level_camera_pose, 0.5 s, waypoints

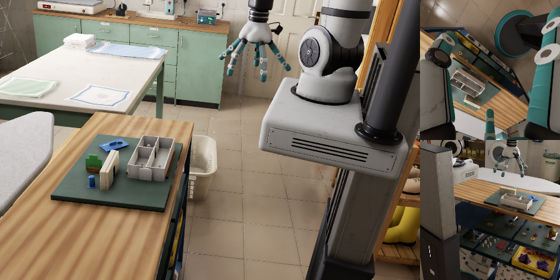R 162 325 1172, 0 100 0, -30 0 -95, 158, tips 0 -88 147, 111 -36 131, 51 71 147, -51 71 147, -111 -37 131. Camera 1582, 4 45 89, 100 -9 0
R541581543500600500470500405158t500500500i500500500m500500500r500500500l500500500

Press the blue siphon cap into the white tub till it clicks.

R516592532500600500475500403124t500515500i501500499m488483500r512483500l499500499
